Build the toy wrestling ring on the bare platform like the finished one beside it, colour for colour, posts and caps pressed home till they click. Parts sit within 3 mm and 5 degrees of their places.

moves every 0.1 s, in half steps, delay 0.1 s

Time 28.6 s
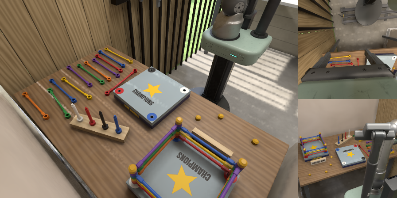C548 R499594504500600500574500433110e580497489

hold
R504494483
R513484456
R522474423
R528464394
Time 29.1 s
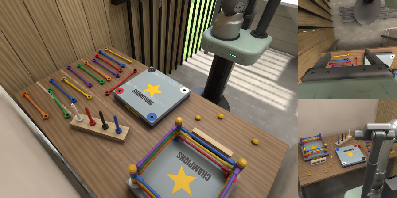C548 R501591498500600500574500433110e583497489

R528464394
R525472417
R515484450
R506494479
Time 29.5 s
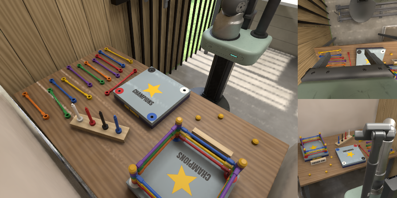C548 R507585478500600500574500433110e591495488

hold
hold
B500499500
B500491500
B500478500
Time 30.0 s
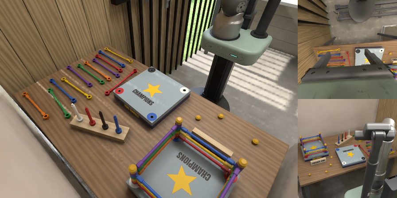C548 R507584476500600500574500433110e592495488

B500464500
B500452501
B500444501
R498500502 B500441501
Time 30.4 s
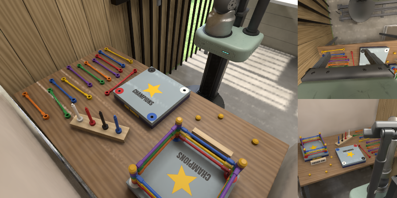C548 R497584486500600500575500433110e581495497

B500442500
B499446500
B499454500
B500466501
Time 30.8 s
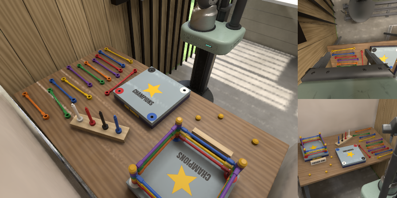C548 R478584503500600500575500433110e562495515

B500480501
hold
hold
hold
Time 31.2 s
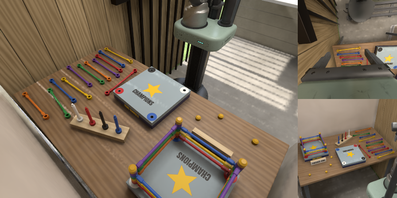C548 R470584510500600500575500434110e554495522

hold
hold
hold
R495508474498498502460
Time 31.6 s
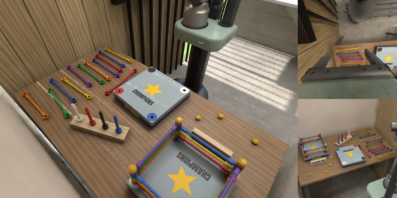C548 R471584510500600500575500434110e555495521

R488518443494496503460
R480530410490496503460
R477536388489494505461
R476538378489494507500
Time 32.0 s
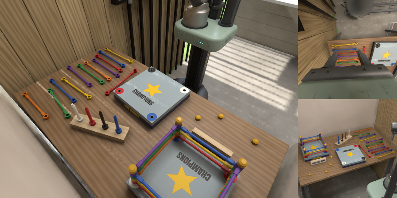C548 R467589495498600495577498436049e551496519

R474538376487494508500
R474538376487494508500
R474538376487494508500
R476538376487492509500
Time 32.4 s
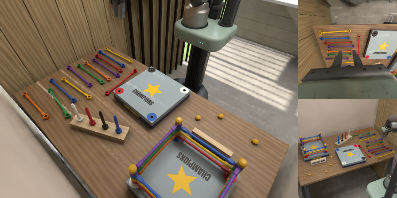C548 R462598468493599486580497440032e541499511

R474538378487494509500
R474538376487494508500
R474538376487494508500
R474536378487494509500
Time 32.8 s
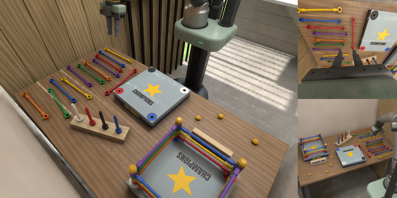C548 R457606441489597476583496444032e531505500

R474536378487494509500
R474538376487492509500
R472538376487494509500
R474536376487494509500
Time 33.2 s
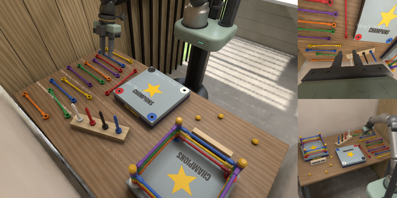C548 R451614414485593467586496449032e521515487

R474536376487494509500
R472538376487494511500
R472538378487494511500
R474536378487494509500
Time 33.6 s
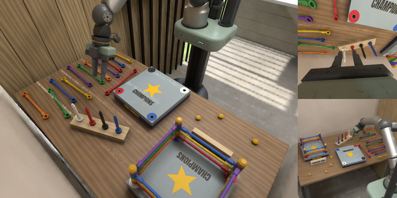C548 R446623386480589458588498453032e514530473

R475534382489494509500
R477528404491496509500
R484520431493498507500
R490508465494498505500
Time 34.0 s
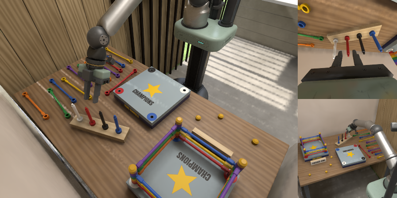C548 R441630363477584451590499456032e510550459

R495502489
hold
hold
R493516491
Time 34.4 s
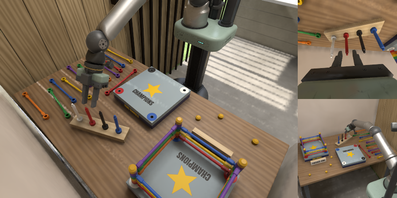C548 R441630360476583450590500457032e509555457

R488532481
R487540477
R488532481
R493520489
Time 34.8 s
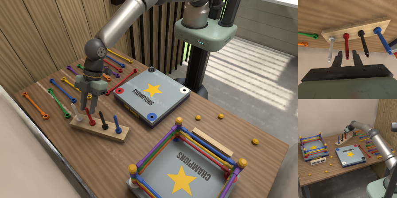C548 R438637357476583450590500457032e508563454

hold
hold
R500500500500502500468
hold
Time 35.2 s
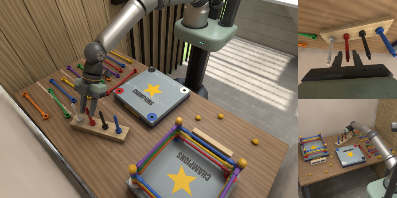C548 R438638356476583450590500457032e508568453

hold
hold
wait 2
R500472498
R500442500
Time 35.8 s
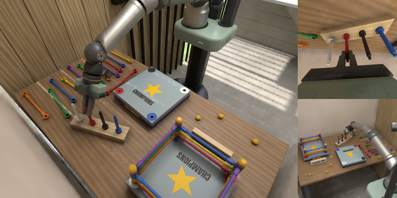C548 R438638356476583450590500456010e508568453

R502408504
R505388509
R503376512500500502500
R492384517498502504500
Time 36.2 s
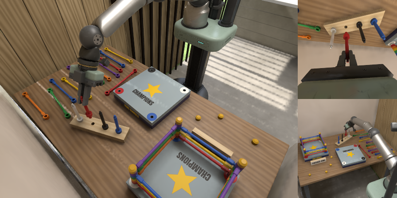C548 R438620357475583450590500456010e510558455

R460414523491508509500
R427452532484514516500
R398492538478518521500
R382514541475520525500
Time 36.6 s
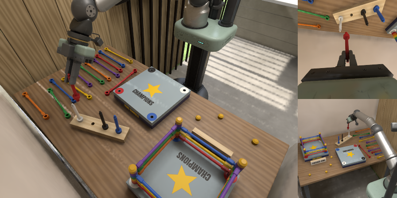C548 R430601362467578446587503451010e510549460

R376528542473520527500
R380532542473518525500
R390552538474516523500
R407574532476514519500
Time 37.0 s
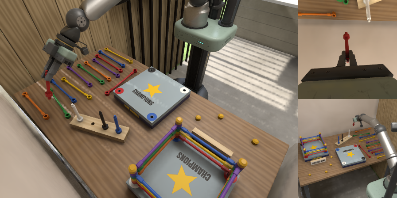C548 R404606371446558439578508438010e501554466

R440600521483508514500
R471614511493504507500
R490602503
R498576500
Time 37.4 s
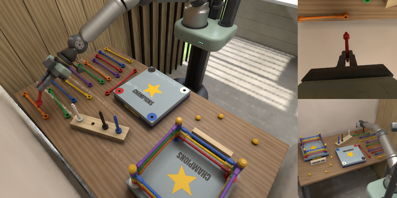C548 R389626376436545437572507431010e491572470

R502540502
hold
hold
hold
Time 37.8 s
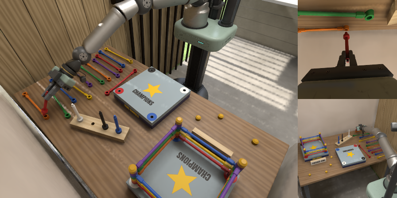C548 R389636376436544437572507431010e490579470

R500500498
hold
R500504500
R500512500
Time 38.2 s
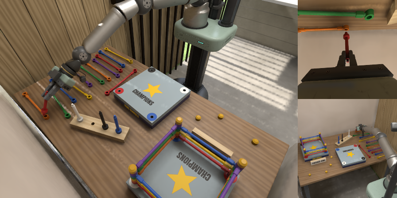C548 R389636376436545437572507431010e490579470

R500516500
R500516500498500502500
R502508504502500498500
R511502511511500487500
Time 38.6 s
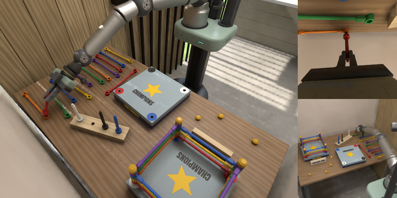C548 R389639376436544437572507431010e490581470

R520494514516500480500
R522492518516500480500
R522494520516500480500
R525496521518500480500
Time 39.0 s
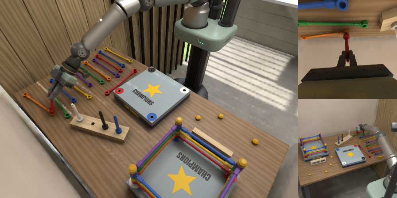C548 R393639379443559443573505432010e492575468

R527496523518500480500
R527498523516500480500
R529500525516500480500
R529500525516500482500
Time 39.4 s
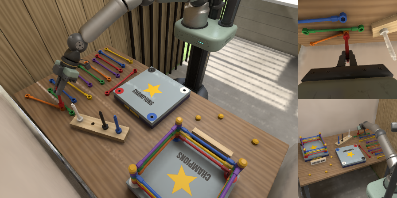C548 R399638384452572450574502433010e494569467

R531500525514500484500
R531500527511500489500
R535502528505500491500
R540500532
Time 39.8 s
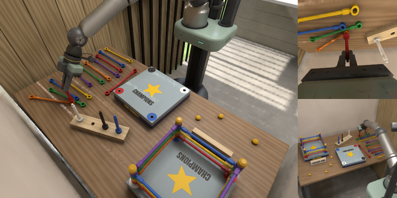C548 R406638390461582458574501433010e496562467

R542500534
R542500536502500500500
R540500534
R538500532
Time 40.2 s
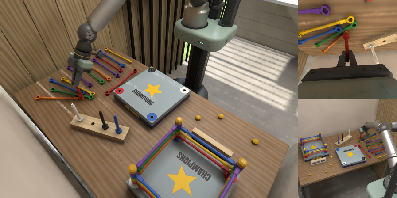C548 R415638398462583459574500433010e500549471

R527492523
R511480509
R502470502
R500462500e516482498
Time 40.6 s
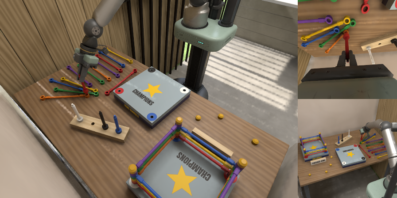C548 R420635401462583459574500433010e503541474

R500468500
hold
R498498500
hold
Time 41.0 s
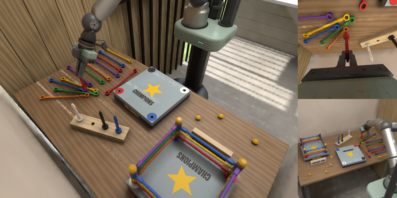C548 R420630402462583459574500433010e505538474

hold
R526494497
R556486496
R590476492
R610472492
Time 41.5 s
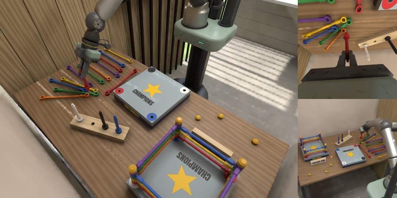C548 R426628401462583459574500433010e509534474

R620470491500500500500
R618472491
R598482493500500500500
R574494494
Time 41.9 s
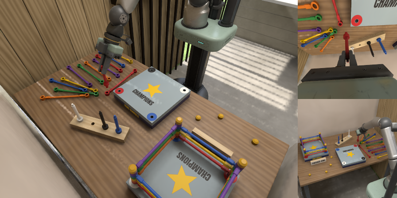C548 R451622399462582458574500433010e526520474

R540518496
R512536499500500500500
R500530500
hold
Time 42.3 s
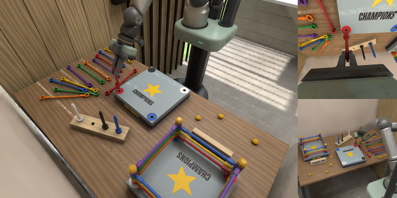C548 R461625398462582458574501433010e532518472

hold
hold
hold
R500504500
R502510498
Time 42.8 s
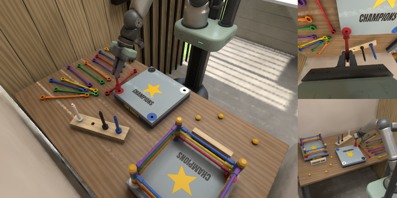C548 R461627398462582458574500433010e531519472

R502512498
R500512500
R500510500
R500510500
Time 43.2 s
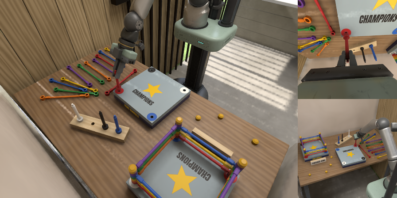C548 R461629398462582458574500433010e530520471

R500510500
R500512500
R500512500
R500510500
